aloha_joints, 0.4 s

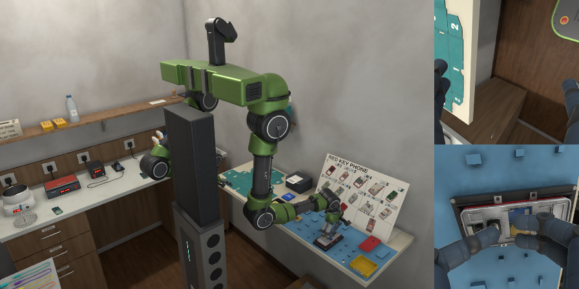R joints 12 -11 101 10 -56 162, 430 -285 931, -9 0 -100, -100 -4 9, 14, tips 0 -16 129, 12 15 131, -12 15 131. L joints 8 -56 137 0 -94 0, 160 232 1010, 45 6 -89, -88 -13 -45, 126, tips 0 75 145, 12 -74 147, -12 -74 147. Torso joints 831. Base. Camera -588 -930 1931, 49 77 -41, 83 -56 -6
[0.137, -0.978, 2.392, 0.001, -1.643, 0.005, 1.00, 0.000, 0.075, 0.145, 0.012, -0.074, 0.147, -0.012, -0.074, 0.147, 0.217, -0.199, 1.767, 0.175, -0.977, 2.833, 0.11, 0.000, -0.016, 0.129, 0.012, 0.015, 0.131, -0.012, 0.015, 0.131, 0.831, 0.000, 0.000, 0.000]

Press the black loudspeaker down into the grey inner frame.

[0.123, -0.977, 2.393, 0.002, -1.645, 0.018, 1.00, 0.000, 0.075, 0.145, 0.012, -0.074, 0.147, -0.012, -0.074, 0.147, 0.218, -0.192, 1.736, 0.176, -0.960, 2.828, 0.12, 0.000, -0.018, 0.131, 0.012, 0.014, 0.131, -0.012, 0.016, 0.131, 0.831, 0.000, 0.000, 0.000]
